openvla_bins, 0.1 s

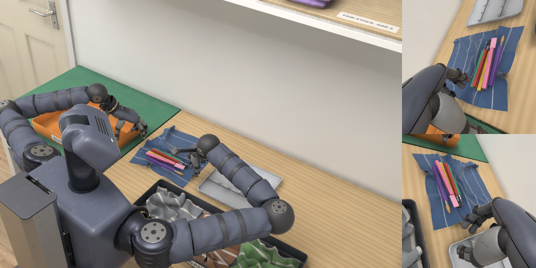R -20 124 1558, -5 78 63, -20 -62 76, 27, tips 15 26 125, 24 68 126, 6 68 126, -10 40 66, -22 39 60. L -269 9 1692, -5 78 63, -98 9 -19, 84, tips 15 2 125, 22 -98 126, 5 -94 126, -11 -57 108, -25 -65 107. Camera 1183, 5 -78 -62

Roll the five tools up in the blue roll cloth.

128 128 128 128 128 128 71 128 128 128 128 128 128 128 128 128 128 128 128 128 128 128 128 128 128 128 128 128 255 128 128 128 128 128 128 128 128 128 128 128 125 128 128 120
